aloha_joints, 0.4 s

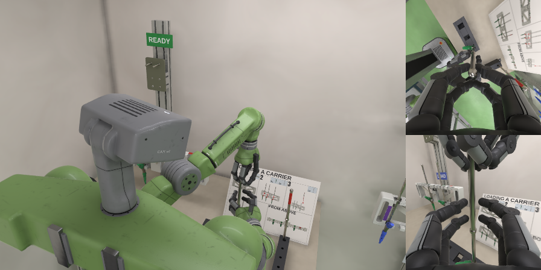R joints 4 -22 39 99 74 -49 50, 606 -88 322, 85 53 1, 53 -85 1, 18, tips 18 -17 146, 18 17 147, -18 17 147, -18 -17 146. L joints -30 70 34 14 74 -163 -106, 602 -100 408, 0 0 -100, 87 -49 0, 5, tips 19 9 147, 18 -12 147, -18 -6 145, -18 5 146. Torso joints 804. Base. Camera -279 -293 1056, 82 34 -46, 40 -92 2
[-0.517, 1.221, 0.602, 0.236, 1.287, -2.849, -1.847, 0.04, 0.019, 0.009, 0.147, 0.018, -0.012, 0.147, -0.018, -0.006, 0.145, -0.018, 0.005, 0.146, 0.071, -0.383, 0.672, 1.720, 1.286, -0.863, 0.877, 0.15, 0.018, -0.017, 0.146, 0.018, 0.017, 0.147, -0.018, 0.017, 0.147, -0.018, -0.017, 0.146, 0.804, 0.000, 0.000, 0.000]

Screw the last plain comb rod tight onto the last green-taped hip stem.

[-0.513, 1.141, 0.750, 0.174, 1.318, -2.885, -2.487, 0.00, 0.019, -0.003, 0.141, 0.018, 0.006, 0.139, -0.018, 0.008, 0.138, -0.018, -0.008, 0.139, 0.071, -0.382, 0.672, 1.720, 1.286, -0.863, 0.876, 0.15, 0.018, -0.017, 0.146, 0.018, 0.017, 0.147, -0.018, 0.017, 0.147, -0.018, -0.017, 0.146, 0.804, 0.000, 0.000, 0.000]
